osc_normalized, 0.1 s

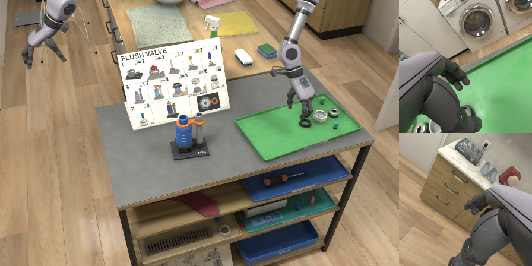R 704 -141 1159, 0 0 -100, 87 -50 0, 96, tips 15 -12 123, 26 105 124, 5 106 125, -16 106 122, -40 102 103. L 102 559 941, 1 -1 -100, -26 -97 1, 57, tips 15 -11 124, 24 -83 125, 5 -83 126, -11 -40 66, -27 -37 59. Base. Camera 1226 1050 1916, -55 -48 -68, -66 75 0

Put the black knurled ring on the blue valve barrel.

[0.000, 0.000, 0.000, 0.000, 0.000, 0.000, -1.00, 0.000, 0.000, 0.000, 0.000, 0.000, 0.000, 0.000, 0.000, 0.000, 0.000, 0.000, 0.000, 0.000, 0.000, 0.000, -0.100, 0.042, -0.069, 0.007, 0.001, 0.018, -0.19, 0.000, 0.000, 0.000, 0.000, 0.000, 0.000, 0.000, 0.000, 0.000, 0.000, 0.000, 0.000, 0.000, 0.000, 0.000, 0.000, 0.000, 0.000]
